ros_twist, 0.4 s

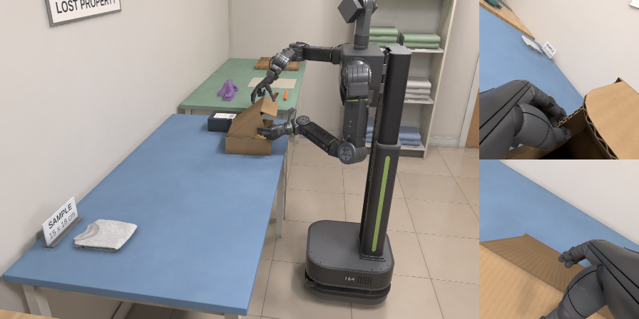R 478 -3 231, -14 28 -95, 99 7 -13, 81, tips 13 -11 103, 20 89 104, 5 90 105, -8 33 56, -18 33 50. L 476 120 130, 93 -32 -15, -32 -95 6, 1, tips 12 -35 104, 19 -47 106, 5 -51 103, -9 -36 47, -18 -35 43. Base. Camera 227 1909 821, 17 -89 -42, -98 -19 -1

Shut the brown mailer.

right_twist: {linear: {x: -0.002, y: 0.000, z: 0.000}, angular: {x: -0.01, y: 0.01, z: 0.01}}
right_gripper: {position: 0.081}
right_thumb: {thumb_x: 0.000, thumb_y: 0.000, thumb_z: 0.000}
right_index: {index_x: 0.000, index_y: 0.000, index_z: 0.000}
right_middle: {middle_x: 0.000, middle_y: 0.000, middle_z: 0.000}
right_ring: {ring_x: 0.000, ring_y: 0.000, ring_z: 0.000}
right_little: {little_x: 0.000, little_y: 0.000, little_z: 0.000}
left_twist: {linear: {x: 0.000, y: 0.000, z: 0.000}, angular: {x: 0.00, y: 0.00, z: 0.00}}
left_gripper: {position: 0.000}
left_thumb: {thumb_x: 0.000, thumb_y: 0.000, thumb_z: 0.000}
left_index: {index_x: 0.000, index_y: 0.000, index_z: 0.000}
left_middle: {middle_x: 0.000, middle_y: 0.000, middle_z: 0.000}
left_ring: {ring_x: 0.000, ring_y: 0.000, ring_z: 0.000}
left_little: {little_x: 0.000, little_y: 0.000, little_z: 0.000}
cmd_vel: {linear: {x: 0.000, y: 0.000}, angular: {z: 0.000}}
